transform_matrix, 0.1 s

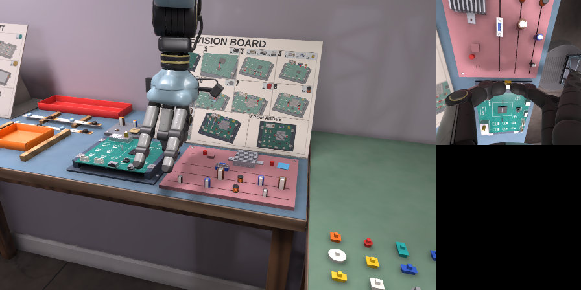R 615 -230 50, -10 1 -100, -99 9 10, 6, tips 0 -16 158, 30 120 162, 0 13 160, -30 118 163. Camera -27 -426 379, 89 14 -43, 16 -99 2
matrix: -0.086 -0.992 -0.096 0.615 -0.996 0.085 0.011 -0.230 -0.003 0.096 -0.995 0.050; gripper: 0.006; thumb: 0.000 -0.016 0.158; index: 0.030 0.120 0.162; middle: 0.000 0.013 0.160; ring: -0.030 0.118 0.163

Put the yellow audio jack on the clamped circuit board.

matrix: -0.086 -0.993 -0.087 0.650 -0.996 0.086 0.003 -0.202 0.004 0.087 -0.996 0.051; gripper: 0.005; thumb: 0.000 -0.016 0.157; index: 0.030 0.122 0.159; middle: 0.000 0.012 0.159; ring: -0.030 0.123 0.158
